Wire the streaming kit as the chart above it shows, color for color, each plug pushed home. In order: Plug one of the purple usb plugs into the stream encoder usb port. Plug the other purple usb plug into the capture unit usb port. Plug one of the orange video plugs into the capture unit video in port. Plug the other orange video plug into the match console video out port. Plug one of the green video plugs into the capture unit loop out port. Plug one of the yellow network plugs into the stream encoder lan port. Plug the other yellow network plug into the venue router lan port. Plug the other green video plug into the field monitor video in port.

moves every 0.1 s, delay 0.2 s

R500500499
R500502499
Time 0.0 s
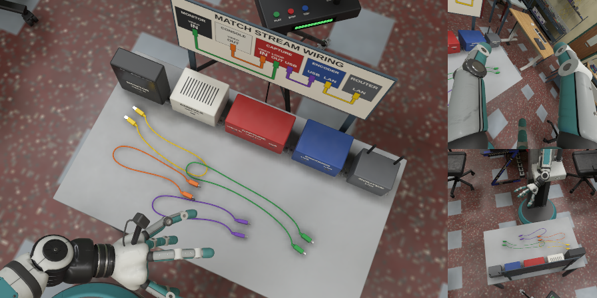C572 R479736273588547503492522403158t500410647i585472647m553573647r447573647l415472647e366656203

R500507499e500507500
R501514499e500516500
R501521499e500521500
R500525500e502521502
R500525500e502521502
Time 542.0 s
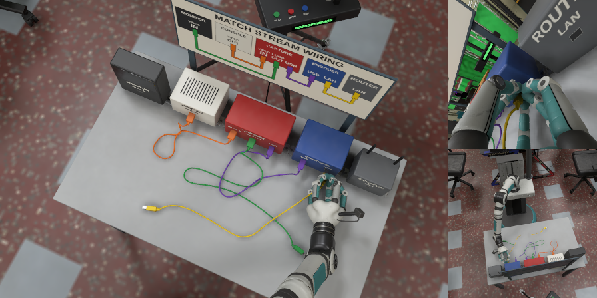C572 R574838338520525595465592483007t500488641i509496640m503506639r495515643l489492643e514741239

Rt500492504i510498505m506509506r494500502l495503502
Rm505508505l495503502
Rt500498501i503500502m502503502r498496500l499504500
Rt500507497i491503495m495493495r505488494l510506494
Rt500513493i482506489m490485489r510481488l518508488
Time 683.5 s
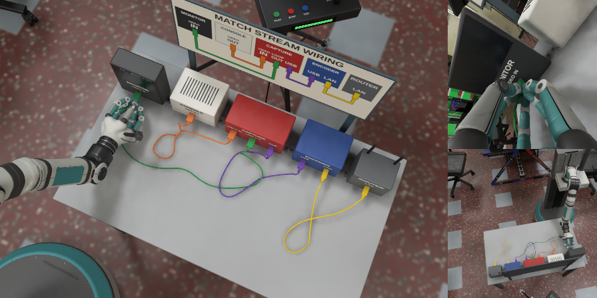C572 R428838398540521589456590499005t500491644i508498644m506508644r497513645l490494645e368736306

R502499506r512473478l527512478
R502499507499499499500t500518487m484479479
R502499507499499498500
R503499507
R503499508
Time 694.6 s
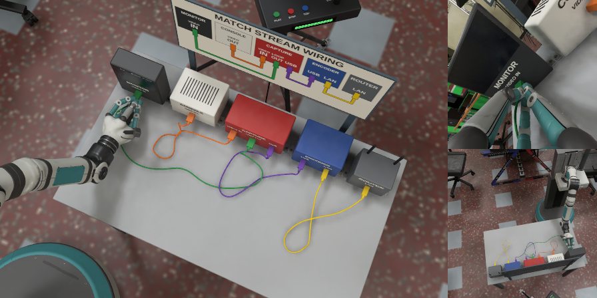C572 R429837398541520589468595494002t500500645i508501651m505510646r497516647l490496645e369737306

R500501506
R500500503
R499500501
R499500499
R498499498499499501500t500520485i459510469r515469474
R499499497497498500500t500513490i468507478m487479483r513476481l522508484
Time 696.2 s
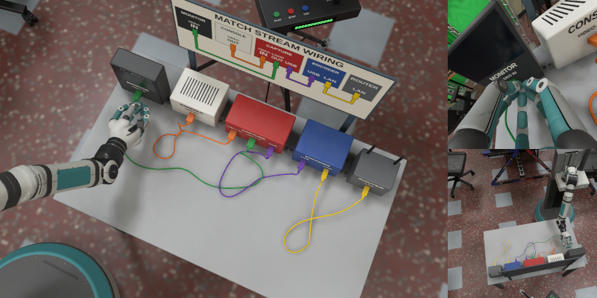C572 R433832392527542587493590458010t500487646i513496647m508511647r492511647l487496647e369725296

R499470485485490497500t500493500i506498500m504506500r496506500l493498500
R497470484486491498500t500498500i503499500m501502500r498502500l497499500
R494468483486491498500t500497500i504499500m502503500r497503500l496499500
R492467481486491498500t500499500i501499500m501501500r499501500l499500500
R489466478486492497500t500495500i505498500m503504500r497504500l496499500
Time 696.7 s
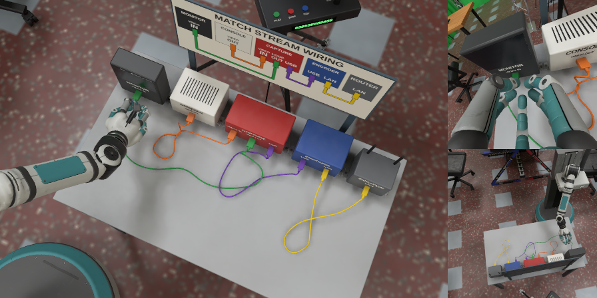C572 R432817383515564576509575435021t500481646i518494646m511515647r489515647l482494646e361712286

R487465476487494497500t500493500i507498500m505506500r496506500l493498500
R489474482491496498500t500490500i510497500m506508500r494508500l490497500
R494489491t500490500i510497500m506509500r494509500l490496500
Rm504506500
Rt500497500
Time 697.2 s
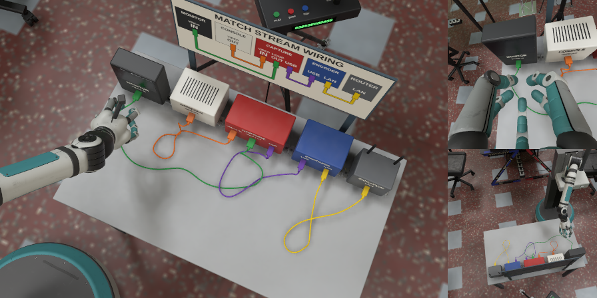C572 R427803374512576564518562424042t500470646i527491646m517523646r483523646l473491646e352703279

hold
hold
hold
R498499500
hold
hold
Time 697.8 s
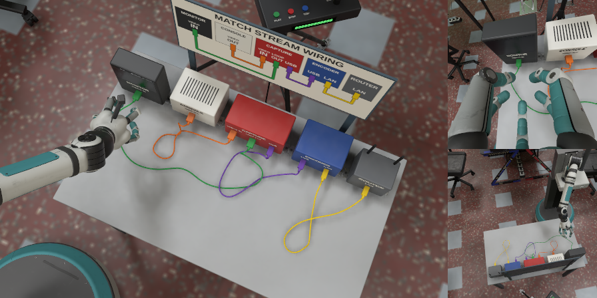C572 R427804374511576564518562424050t500467647i531490646m519526646r481527646l469490646e352703279

hold
hold
hold
hold
hold
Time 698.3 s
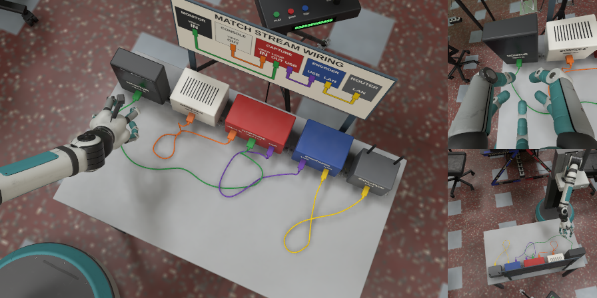C572 R427804374511576564518562424050t500467647i531490646m519526646r481527646l469490646e352703279

hold
hold
hold
hold
hold
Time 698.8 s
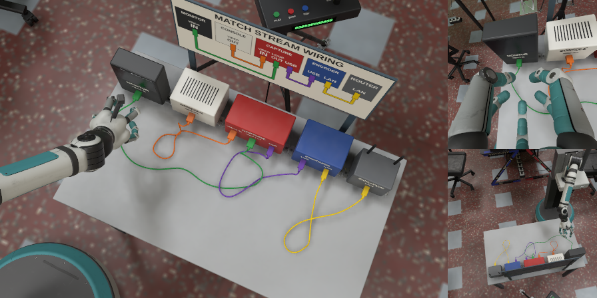C572 R427804374511576564518562424050t500467647i531490646m519526646r481527646l469490646e352703279

done
